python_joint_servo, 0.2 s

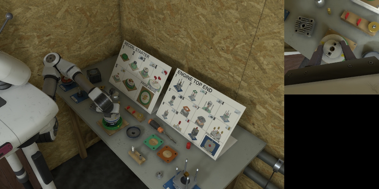R joints -43 112 80 143 94 101 -131, 587 -87 924, 47 30 -83, 53 -85 0, 51. Torso joints 547. Base. Camera -106 -823 1886, 61 46 -64, 60 -80 0
arm.servo_j([-0.759, 1.953, 1.392, 2.489, 1.642, 1.768, -2.283])
arm.gripper.move(0.051)
torso.move(0.547)
base.move(0.000, 0.000, 0.000)

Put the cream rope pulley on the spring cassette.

arm.servo_j([-0.752, 1.946, 1.422, 2.496, 1.666, 1.758, -2.297])
arm.gripper.move(0.041)
